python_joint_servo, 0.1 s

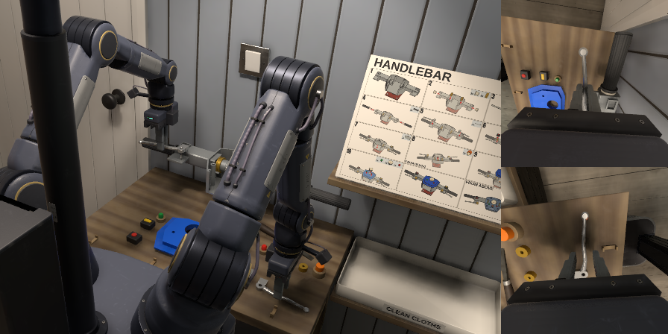R joints -14 44 -32 124 8 13 74, 357 -252 32, 0 0 -100, -100 3 0, 31. L joints -17 47 -27 72 0 63 89, 578 222 186, 0 -1 -100, 100 3 0, 7. Torso joints 560. Base. Camera -473 -458 850, 81 31 -50, 40 -91 9
right.servo_j([-0.250, 0.764, -0.561, 2.170, 0.146, 0.231, 1.299])
right.gripper.move(0.031)
left.servo_j([-0.291, 0.820, -0.472, 1.263, -0.004, 1.096, 1.560])
left.gripper.move(0.007)
torso.move(0.560)
base.move(0.000, 0.000, 0.000)

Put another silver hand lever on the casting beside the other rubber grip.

right.servo_j([-0.201, 0.813, -0.523, 2.156, 0.157, 0.184, 1.285])
left.gripper.move(0.000)
